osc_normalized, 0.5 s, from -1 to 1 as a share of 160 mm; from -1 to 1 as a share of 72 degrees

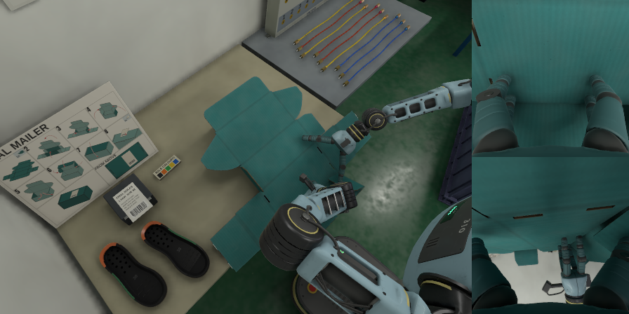R 451 -91 850, 22 77 -60, -95 2 -32, 112, tips 18 -95 112, 19 96 112, -19 94 113, -19 -95 112. L 411 47 810, 42 0 -91, -1 -100 0, 112, tips 19 66 131, 19 -66 131, -19 -66 131, -19 66 131. Base. Camera 325 432 1722, 35 -33 -88, -70 -72 -1

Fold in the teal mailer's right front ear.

[-0.157, -0.343, -0.023, -0.014, -0.084, 0.090, -1.00, 0.000, 0.000, 0.000, 0.000, -0.009, 0.002, 0.000, 0.000, 0.000, 0.000, 0.000, 0.000, 0.000, 0.000, 0.000, 0.000, 0.000, 0.000, -0.82, 0.000, 0.000, 0.000, 0.000, 0.007, 0.005, 0.000, 0.007, 0.004, 0.000, 0.000, 0.000, 0.000, 0.000, 0.000]
